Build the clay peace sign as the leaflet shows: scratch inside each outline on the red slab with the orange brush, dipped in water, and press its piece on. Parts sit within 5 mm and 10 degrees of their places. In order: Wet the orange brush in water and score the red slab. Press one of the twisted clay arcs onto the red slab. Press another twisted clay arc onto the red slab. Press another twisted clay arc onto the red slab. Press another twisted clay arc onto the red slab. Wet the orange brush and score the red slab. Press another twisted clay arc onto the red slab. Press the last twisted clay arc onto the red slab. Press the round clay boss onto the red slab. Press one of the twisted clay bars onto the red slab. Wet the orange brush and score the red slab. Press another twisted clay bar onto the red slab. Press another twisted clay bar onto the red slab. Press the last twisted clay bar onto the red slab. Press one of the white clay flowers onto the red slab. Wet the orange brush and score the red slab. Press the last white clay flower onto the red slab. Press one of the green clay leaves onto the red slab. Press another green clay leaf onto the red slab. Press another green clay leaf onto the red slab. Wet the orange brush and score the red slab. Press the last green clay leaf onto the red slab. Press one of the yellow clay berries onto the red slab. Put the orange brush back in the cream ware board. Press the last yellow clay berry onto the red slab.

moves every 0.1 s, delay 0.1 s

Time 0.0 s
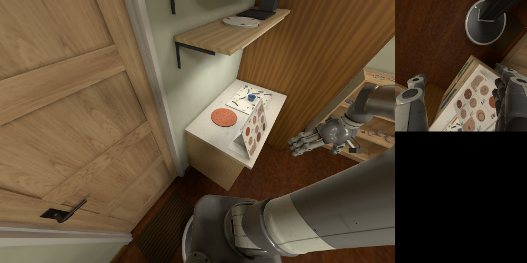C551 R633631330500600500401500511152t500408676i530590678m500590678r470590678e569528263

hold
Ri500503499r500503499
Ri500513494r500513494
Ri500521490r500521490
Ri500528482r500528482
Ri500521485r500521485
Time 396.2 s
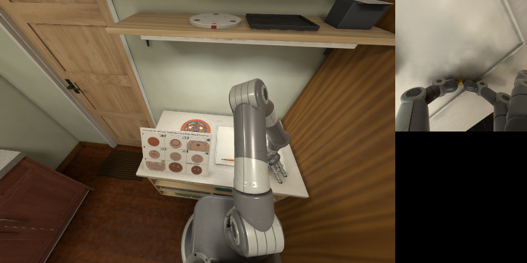C551 R609708345507599490561488422009t500482658i530622659m500514661r470624657e539566337

Rt500503500
R500501500t500500499i500502498m500497498
Rt500502498i500499501m500495496r500496503
Ri500495504r500492506
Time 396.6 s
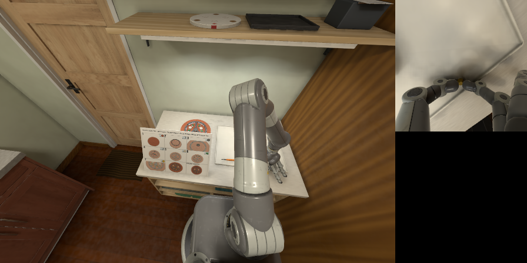C551 R609708345507599490561488422006t500483658i530622660m500513661r470624657e539566337

Rt500504498i500493505m500493496r500492507
Ri500493505m500493497r500492506
Ri500492506r500492506
Ri500492505r500494504
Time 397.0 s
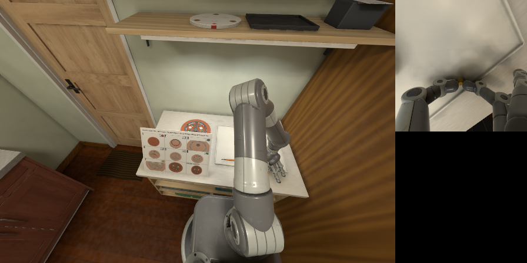C551 R609708345507599490561488422007t500483658i530614665m500513661r470615665e539566337

Ri500492505
hold
R500497500i500495503m500493496r500505497
R500490500i500495503
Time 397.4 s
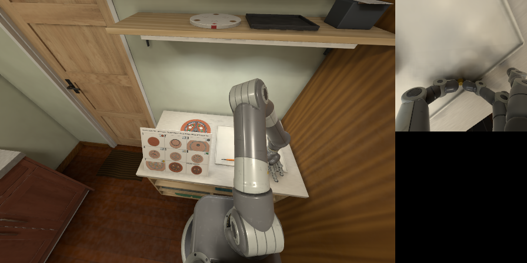C551 R609708345507599490561488422007t500483658i530606671m500513661r470606672e539565337

R496483503
R489478508500501500500
R478480518500502500500
R466487528501502500500e465500495
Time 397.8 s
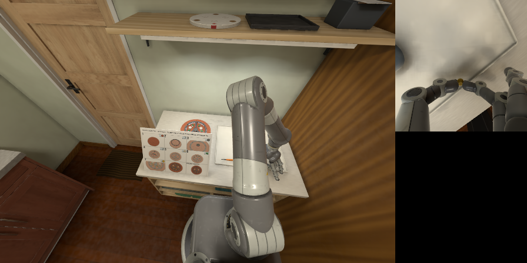C551 R606700348507599491560488421006t500483658i530602673m500512661r470609669e532561334

R458493535501503501500e462505497
R455494537500503501500e465506496
R456494537500503501500
R455494536501503501500
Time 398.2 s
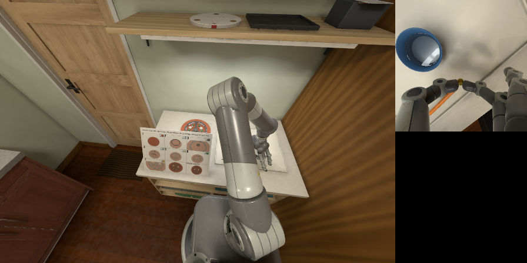C551 R588696363506599491557489419006t500483658i530602673m500512661r470610669e516563332

R454494536501503501500
R453495535501502501500
R452496533501502501500
R451496531501503501500
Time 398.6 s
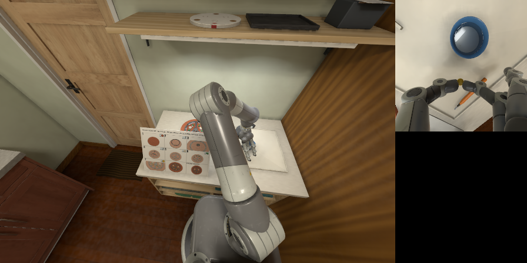C551 R567693379505600492553491416006t500483658i530602673m500512661r470610669e504567329

R449497528501503501500
R448499526501503501500
R447499525501503501500
R447500523501502501500
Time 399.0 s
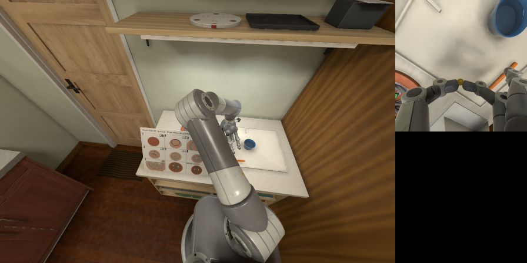C551 R544692391504600493549492413006t500483658i530602673m500512661r470610669e493571327

R446500522501502501500
R446500522501503501500
R447500523502503501500
R447501522502502501500
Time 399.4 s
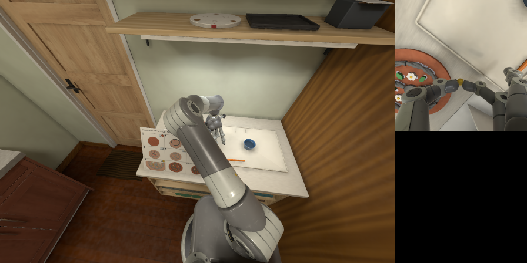C551 R520692401503600494545493411006t500483658i530602673m500512661r470610669e485578324

R452504519501502501500
R463511515
R477516510501501501500
R489516505
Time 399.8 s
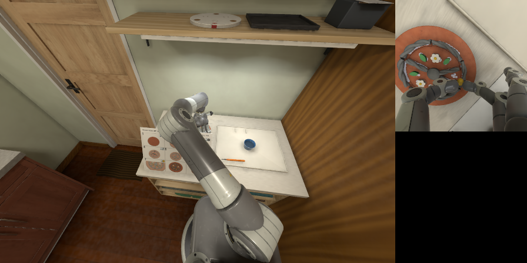C551 R501695409503600494543494410006t500483658i530602673m500512661r470610669e480586325

R497512501
hold
hold
hold
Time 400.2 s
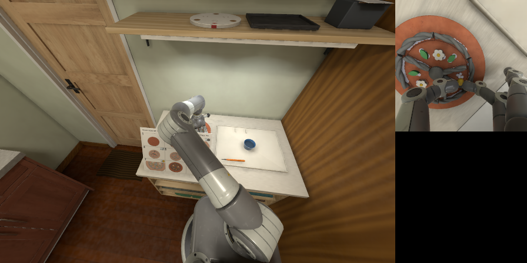C551 R500700410502600495543495410006t500483658i530602673m500512661r470610669e480588326

hold
hold
R501504501e498505501
R501509502e498509503
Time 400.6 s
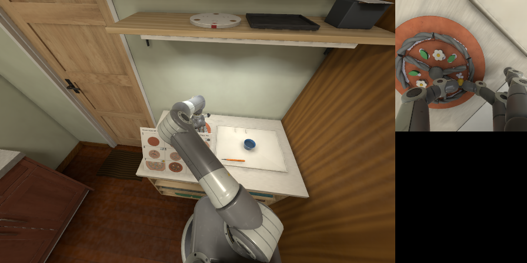C551 R500700410502600495543495410006t500483658i530602673m500512661r470610669e480588326

R500511502
R500511501
R500507500
Rt500503499i500499500m500495497
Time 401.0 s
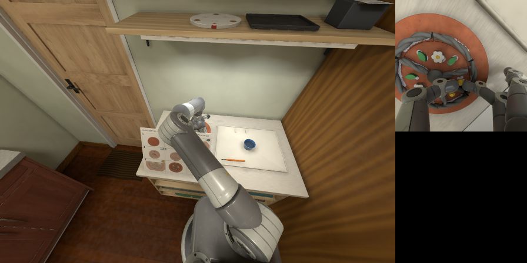C551 R500705410502600495543495410006t500483658i530602673m500512661r470610669e480592327

Rt500501500m500498499r500501500
Rt500499500i500501500m500501500
Rt500497500i500501500m500502500
Rt500496500m500504500
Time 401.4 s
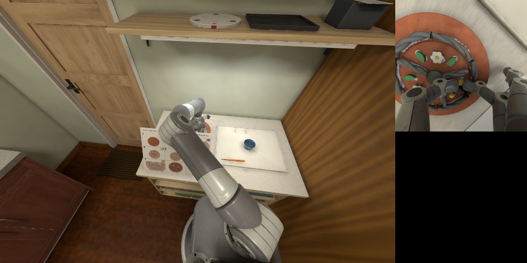C551 R500705411502600495543495410007t500483658i530602673m500513661r470609669e479592327

Rr500499501
Rr500498502
Rt500497501r500499501
Rt500497501
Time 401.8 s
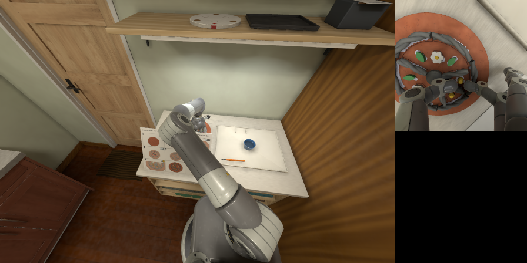C551 R500705411502600495543495410013t500480658i530602674m500516661r470609670e479592327

R500500500r500501499
Rt500496501
hold
hold
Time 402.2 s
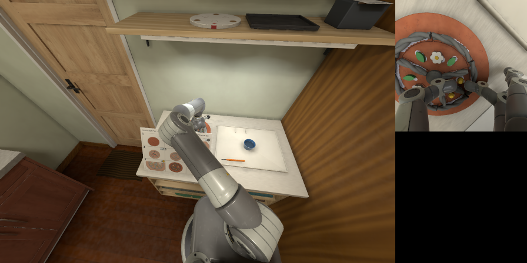C551 R500705410502600495543495410014t500479658i530602674m500516661r470606672e479592327

R500495500
R501490499499498500500t500493502i500504498m500505500r500507495
R505488495498494499500t500486501i500513491m500514499r500506496
R510489491498490498500t500484504i500517488m500521505r500513490
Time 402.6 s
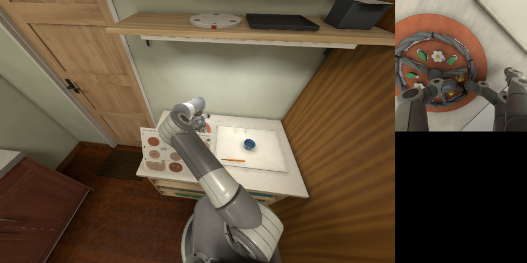C551 R501701409503600494546494412024t500473659i530606671m500521661r470607671e480589327

R512490489497487498500t500482512i500516488m500521514r500511492
R512491489497486498500t500486515i500512491r500516487
R513492489497486498500t500491511i500507494m500511510
R511493489497487498500i500504497
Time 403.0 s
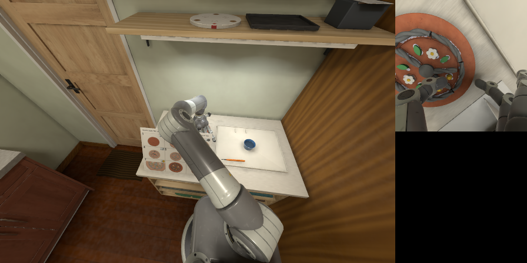C551 R506697405507599491563489424064t500455672i530623659m500543674r470618663e481583325

R508497492498491498500t500499502m500503502r500508493
R504503495499495499500i500501499r500505496
R502507498499498499500t500501499r500505496
R501507500t500499500r500501499
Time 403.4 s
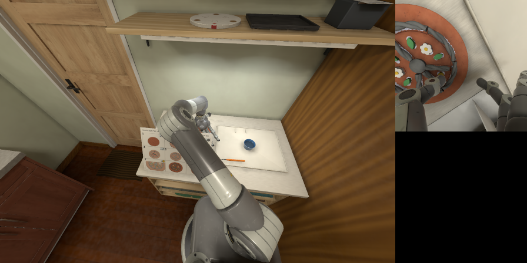C551 R509698402510599490570486430069t500453674i530623659m500546676r470624657e481582324

R501505500t500499500i500503497
Rr500501499
Rt500498500r500502498
hold
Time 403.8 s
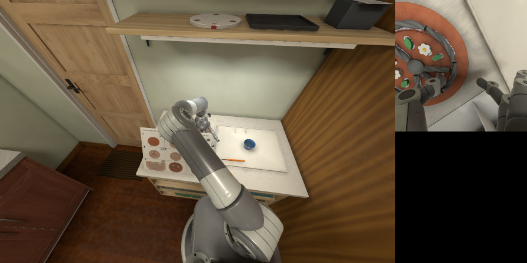C551 R509699402510599490570486430069t500453674i530622660m500546676r470623658e481583325

hold
R500496500i500504496
R500488500t500502495i500503497m500495494r500502498
R498474503500500500500t500503499m500496499
R496463507501500501500t500509499i500500499m500488498r500499501
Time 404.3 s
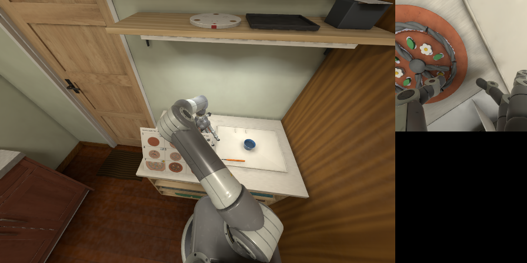C551 R508693402510599490570486430064t500454672i530621660m500542673r470623659e482580323

R492458516502500502500t500503495i500504497m500499496r500502498
R487456523503500503500t500506498i500503498m500492497r500501499
R485455527503500504500t500498497i500506495m500504496r500503497
R485456526503500504500t500500499i500503497m500499499r500502498
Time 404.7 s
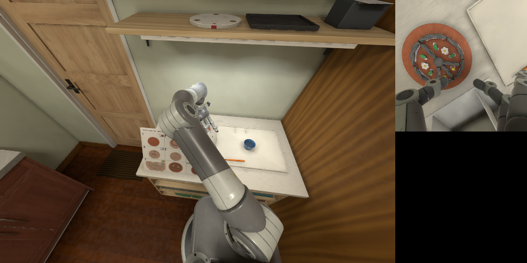C551 R503674412506600495571492430053t500460670i530622659m500536671r470621660e486573323

R487460524504500504500t500506498i500498502m500491497r500499500
R488467521503500504500t500499500i500501499m500500499r500503497
R492477515502500503500t500497499m500505500r500505496
R495486509t500495499r500503497
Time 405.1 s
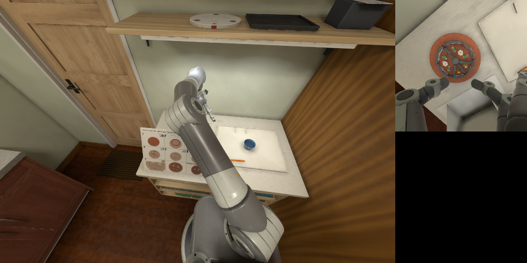C551 R498659421501600499571499430051t500460668i530623659m500535669r470620662e490571325

R498494503501500501500i500502498r500505496
R500498501m500502500
R500500500i500503497r500503497
hold
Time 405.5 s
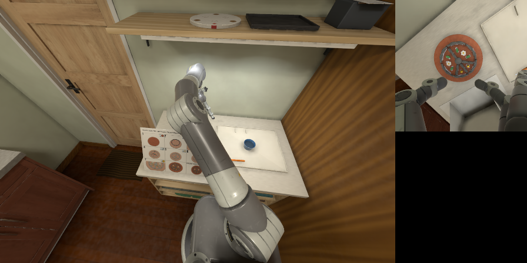C551 R497657422500600500571500430060t500457667i530622659m500540669r470624658e491571325

hold
hold
hold
hold
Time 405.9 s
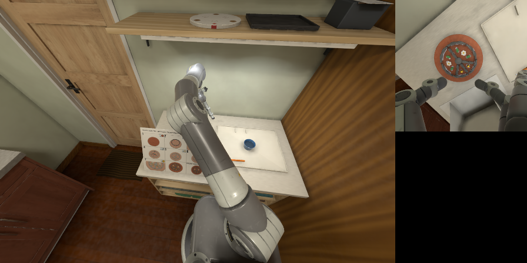C551 R497657422500600500571500430060t500457667i530622659m500541669r470625657e491571325

hold
hold
hold
hold
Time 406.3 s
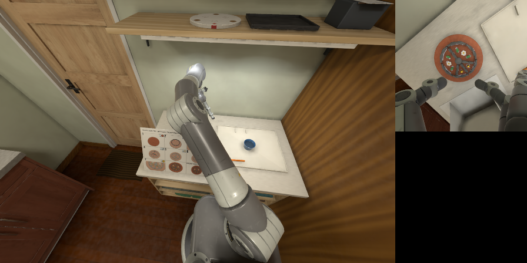C551 R497657422500600500571500430060t500457667i530622659m500541669r470625657e491571325

done
